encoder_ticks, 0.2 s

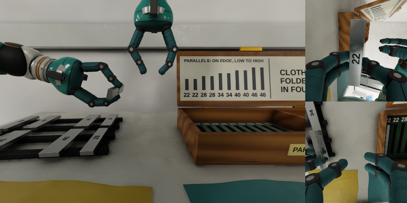R joints 115 34 -67 74 99 -101 156, 523 -1 199, -1 1 -100, 0 -100 -1, 30, tips 0 -24 145, 12 23 146, -12 23 146. L joints 69 70 -53 96 -29 49 -79, 511 94 145, 2 -95 -31, 0 -31 95, 15, tips 0 16 144, 12 -17 146, -12 -17 147. Torso joints 441. Base. Head 0 12. Camera 198 0 184, 98 0 -21, 0 -100 0
3362,2439,1281,2886,3172,901,3820,30,0,-24,145,12,23,146,-12,23,146,2838,2840,1443,3137,1714,2609,1144,15,0,16,144,12,-17,146,-12,-17,147,441,0,0,2048,2048,2186

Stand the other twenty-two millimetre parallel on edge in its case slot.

3361,2439,1281,2886,3172,901,3820,30,0,-24,145,12,24,147,-12,23,146,2767,2797,1497,3157,1769,2580,1080,1,0,-13,129,12,9,134,-12,10,134,441,0,0,2048,2049,2186
